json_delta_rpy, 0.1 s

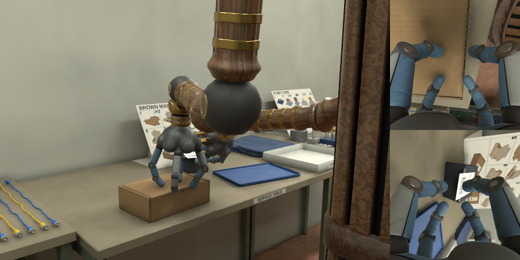R 713 -233 106, 82 -17 -54, 24 -77 60, 46, tips 0 -33 179, 33 0 179, 0 32 179, -33 0 179. L 528 34 91, 9 1 -100, -67 -74 -7, 74, tips 0 47 179, 44 2 178, 0 -46 179, -41 -4 176. Base. Camera -329 709 442, 74 -65 -17, -66 -75 0

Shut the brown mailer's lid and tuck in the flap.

{"right": {"position": {"x": 7.5, "y": -3.6, "z": -6.2}, "rotation": {"roll": -0.3, "pitch": -1.8, "yaw": -0.5}, "grip": 0.24}, "left": {"ring": {"ring_x": -0.9, "ring_y": 1.2, "ring_z": 0.3}}}
